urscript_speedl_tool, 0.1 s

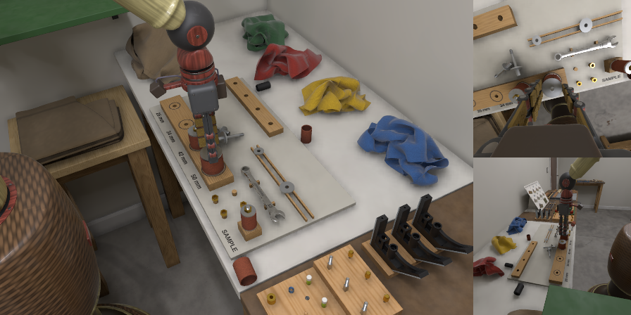R -102 604 671, 0 100 1, 21 0 -98, 46. Base. Camera 705, -5 69 72, 100 7 0

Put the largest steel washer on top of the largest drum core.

speedl(in_tool([0.000, 0.000, 0.000, -0.01, -0.03, 0.00]), a=5)
rq_move(145)
set_base([0.000, 0.000, 0.00])
